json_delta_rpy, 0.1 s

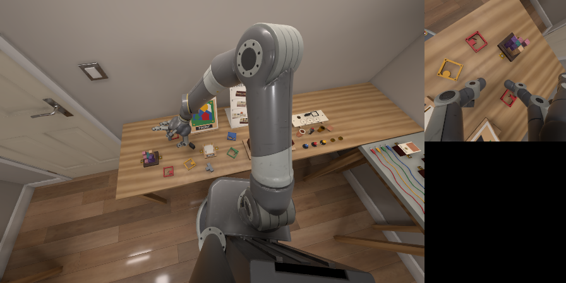R 379 412 134, -22 42 -88, 47 84 29, 38, tips 0 -32 176, 30 125 157, 0 30 178, -30 124 157. Base. Camera 5 162 841, 48 4 -87, 9 -100 0

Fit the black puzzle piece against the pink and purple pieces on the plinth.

{"arm": {"position": {"x": 3.7, "y": -6.1, "z": -0.9}, "rotation": {"roll": -0.9, "pitch": -3.0, "yaw": 7.1}}}
